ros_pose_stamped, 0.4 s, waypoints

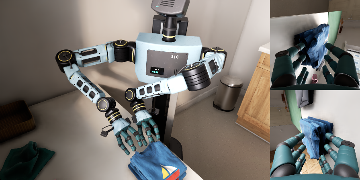R 472 -104 82, 54 65 -54, -35 -41 -84, 53, tips 18 -35 131, 19 35 131, -19 35 131, -19 -35 131. L 416 -33 83, 70 47 -53, 43 31 85, 53, tips 18 34 132, 19 -35 131, -19 -35 131, -19 35 131. Base. Camera 1034 -28 759, -82 -11 -56, -15 99 3
right_pose: {position: {x: 0.4722, y: -0.1037, z: 0.0815}, orientation: {x: -0.823, y: 0.303, z: -0.160, w: 0.454}}
right_gripper: {position: 0.0534}
right_thumb: {thumb_x: 0.0184, thumb_y: -0.0349, thumb_z: 0.1313}
right_index: {index_x: 0.0186, index_y: 0.0347, index_z: 0.1312}
right_middle: {middle_x: -0.0186, middle_y: 0.0347, middle_z: 0.1313}
right_ring: {ring_x: -0.0186, ring_y: -0.0348, ring_z: 0.1311}
left_pose: {position: {x: 0.4160, y: -0.0333, z: 0.0829}, orientation: {x: 0.406, y: 0.775, z: 0.427, w: 0.231}}
left_gripper: {position: 0.0528}
left_thumb: {thumb_x: 0.0183, thumb_y: 0.0344, thumb_z: 0.1315}
left_index: {index_x: 0.0186, index_y: -0.0346, index_z: 0.1312}
left_middle: {middle_x: -0.0186, middle_y: -0.0346, middle_z: 0.1311}
left_ring: {ring_x: -0.0186, ring_y: 0.0345, ring_z: 0.1314}
base: {forward: 0.0000, left: 0.0000, turn_left: 0.000}

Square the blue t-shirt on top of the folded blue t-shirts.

right_pose: {position: {x: 0.4721, y: -0.1036, z: 0.0815}, orientation: {x: -0.823, y: 0.303, z: -0.160, w: 0.454}}
right_gripper: {position: 0.0538}
right_thumb: {thumb_x: 0.0184, thumb_y: -0.0344, thumb_z: 0.1313}
right_index: {index_x: 0.0186, index_y: 0.0344, index_z: 0.1312}
right_middle: {middle_x: -0.0186, middle_y: 0.0344, middle_z: 0.1313}
right_ring: {ring_x: -0.0186, ring_y: -0.0345, ring_z: 0.1311}
left_pose: {position: {x: 0.4092, y: -0.0398, z: 0.0822}, orientation: {x: 0.406, y: 0.775, z: 0.426, w: 0.231}}
left_gripper: {position: 0.0533}
left_index: {index_x: 0.0186, index_y: -0.0347, index_z: 0.1312}
left_middle: {middle_x: -0.0186, middle_y: -0.0343, middle_z: 0.1311}
left_ring: {ring_x: -0.0186, ring_y: 0.0346, ring_z: 0.1314}
base: {forward: 0.0001, left: 0.0000, turn_left: 0.000}
